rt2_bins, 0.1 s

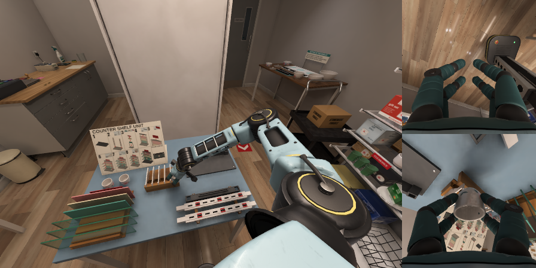R 502 -207 895, 39 12 -91, -33 94 -1, 35, tips 19 -25 131, 19 26 131, -19 25 130, -19 -24 130. L 205 500 1109, 0 0 -100, 0 -100 0, 12, tips 19 15 131, 19 -14 131, -19 -14 131, -19 14 131. Base. Head -40 40. Camera 117 -54 1510, 59 -49 -64, -64 -77 0

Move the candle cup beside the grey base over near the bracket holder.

0 125 143 119 128 128 135 207 128 128 128 128 128 128 128 128 128 128 128 128 128 128 128 128 128 128 226 128 128 128 128 128 128 128 128 128 128 128 128 128 128 128 128 128
